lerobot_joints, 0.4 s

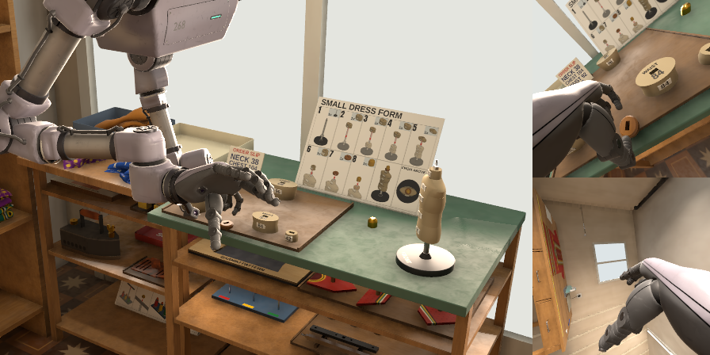R joints -40 14 138 97 17 -132, 381 -298 401, 80 -52 -32, 58 49 65, 96, tips 15 -12 123, 26 105 124, 5 106 125, -16 106 122, -40 102 103. L joints -54 -3 74 -69 -42 151, -80 330 31, 0 0 -100, 2 -100 0, 31, tips 16 -15 109, 24 -78 110, 5 -44 74, -11 -40 66, -27 -38 59. Torso joints 711. Base. Camera 937 -1163 896, -47 80 -38, 86 52 2
{"right_j1.pos": -40.0, "right_j2.pos": 14.3, "right_j3.pos": 138.1, "right_j4.pos": 96.8, "right_j5.pos": 17.3, "right_j6.pos": -132.2, "right_grip.pos": 100, "right_thumb_x.pos": 15.0, "right_thumb_y.pos": -12.1, "right_thumb_z.pos": 123.1, "right_index_x.pos": 25.9, "right_index_y.pos": 105.4, "right_index_z.pos": 124.4, "right_middle_x.pos": 5.0, "right_middle_y.pos": 106.4, "right_middle_z.pos": 125.3, "right_ring_x.pos": -16.1, "right_ring_y.pos": 106.2, "right_ring_z.pos": 121.7, "right_little_x.pos": -39.7, "right_little_y.pos": 102.0, "right_little_z.pos": 103.2, "left_j1.pos": -54.3, "left_j2.pos": -3.0, "left_j3.pos": 73.7, "left_j4.pos": -68.9, "left_j5.pos": -42.3, "left_j6.pos": 150.6, "left_grip.pos": 32, "left_thumb_x.pos": 15.7, "left_thumb_y.pos": -14.8, "left_thumb_z.pos": 109.1, "left_index_x.pos": 23.7, "left_index_y.pos": -77.8, "left_index_z.pos": 110.4, "left_middle_x.pos": 5.0, "left_middle_y.pos": -43.6, "left_middle_z.pos": 74.3, "left_ring_x.pos": -11.3, "left_ring_y.pos": -39.9, "left_ring_z.pos": 66.0, "left_little_x.pos": -27.1, "left_little_y.pos": -37.8, "left_little_z.pos": 59.2, "t1.pos": 711.4, "forward.pos": 0.0, "left.pos": 0.0, "turn_left.pos": 0.0}

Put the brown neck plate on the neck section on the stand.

{"right_j1.pos": -40.1, "right_j2.pos": 14.2, "right_j3.pos": 138.1, "right_j4.pos": 96.8, "right_j5.pos": 17.3, "right_j6.pos": -132.2, "right_grip.pos": 100, "right_thumb_x.pos": 15.0, "right_thumb_y.pos": -12.0, "right_thumb_z.pos": 123.1, "right_index_x.pos": 25.9, "right_index_y.pos": 105.4, "right_index_z.pos": 124.4, "right_middle_x.pos": 5.0, "right_middle_y.pos": 106.3, "right_middle_z.pos": 125.3, "right_ring_x.pos": -16.1, "right_ring_y.pos": 106.2, "right_ring_z.pos": 121.8, "right_little_x.pos": -39.7, "right_little_y.pos": 102.0, "right_little_z.pos": 103.2, "left_j1.pos": -49.9, "left_j2.pos": -3.3, "left_j3.pos": 67.9, "left_j4.pos": -66.0, "left_j5.pos": -43.8, "left_j6.pos": 154.2, "left_grip.pos": 32, "left_thumb_x.pos": 15.0, "left_thumb_y.pos": -15.1, "left_thumb_z.pos": 108.6, "left_index_x.pos": 23.3, "left_index_y.pos": -77.9, "left_index_z.pos": 110.3, "left_middle_x.pos": 5.0, "left_middle_y.pos": -43.6, "left_middle_z.pos": 74.4, "left_ring_x.pos": -11.3, "left_ring_y.pos": -39.9, "left_ring_z.pos": 66.3, "left_little_x.pos": -27.1, "left_little_y.pos": -37.7, "left_little_z.pos": 59.3, "t1.pos": 711.4, "forward.pos": 0.1, "left.pos": 0.1, "turn_left.pos": 0.0}
